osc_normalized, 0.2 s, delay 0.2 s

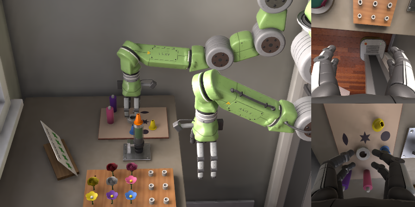R 535 -250 58, -1 0 -100, 11 99 0, 42, tips 18 -29 147, 18 29 147, -18 29 147, -18 -29 147. L 346 176 207, 0 0 -100, 0 -100 0, 126, tips 18 74 147, 18 -74 147, -18 -74 147, -18 74 147. Base. Camera 573 1171 1168, -7 -79 -60, -100 8 0

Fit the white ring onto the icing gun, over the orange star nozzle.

[-0.001, 0.001, -0.098, 0.000, 0.000, 0.000, 0.33, 0.000, 0.000, 0.000, 0.000, 0.000, 0.000, 0.000, 0.000, 0.000, 0.000, 0.000, 0.000, 0.000, 0.000, 0.000, 0.000, 0.000, 0.000, -1.00, 0.000, 0.000, 0.000, 0.000, 0.000, 0.000, 0.000, 0.000, 0.000, 0.000, 0.000, 0.000, 0.000, 0.000, 0.000]
